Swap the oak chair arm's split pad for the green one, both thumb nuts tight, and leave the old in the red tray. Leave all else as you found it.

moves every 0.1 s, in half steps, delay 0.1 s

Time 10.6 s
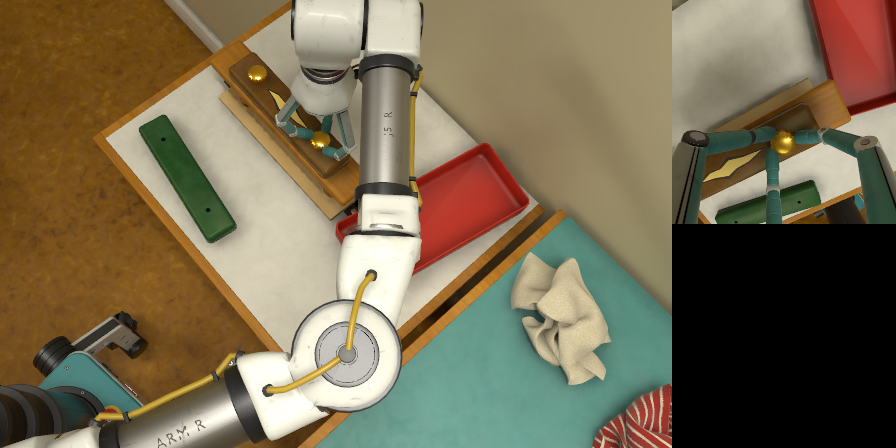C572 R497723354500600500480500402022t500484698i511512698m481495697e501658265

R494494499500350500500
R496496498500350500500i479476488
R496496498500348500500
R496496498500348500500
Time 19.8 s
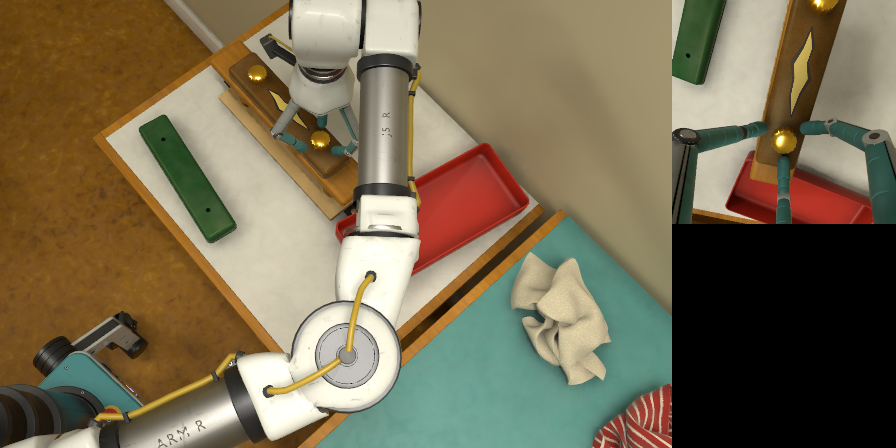C572 R496722354500600500594500533043t500472699i524514699m476514699e501659266

R497498499500648500500
R497498499500648500500
R497496499500648500500
R497496499500648500500
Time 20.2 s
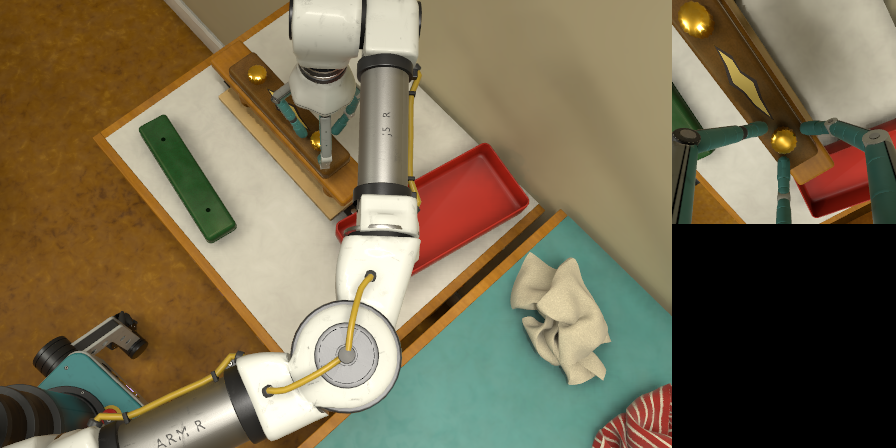C572 R497722354500600500587500452043t500472699i524514699m476514699e501658265

R497498499499648498500
R497498499499650498500
R497498499500650500500
R497498499500648500500e500496500
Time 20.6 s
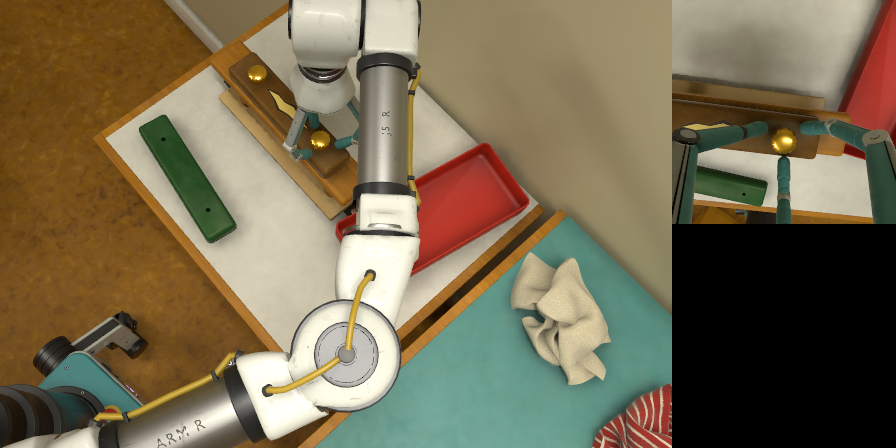C572 R497722354500600500521500402043t500472699i524514699m476514699e501658266

R497498499500648500500
R497496499500648500500
R496496501500648500500
R497496499500648500500
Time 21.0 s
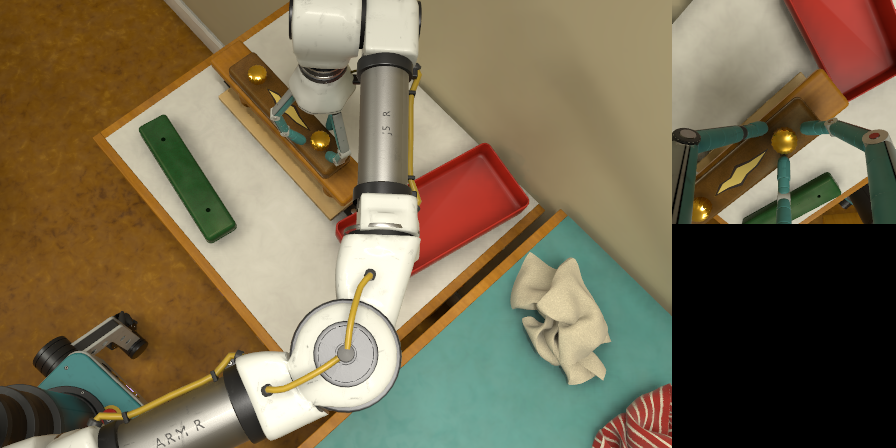C572 R497722354500600500441500419043t500472699i524514699m476514699e501658265

R497498499500648500500
R497498499500648500500
R497498499500648500500
R497496499498650501500
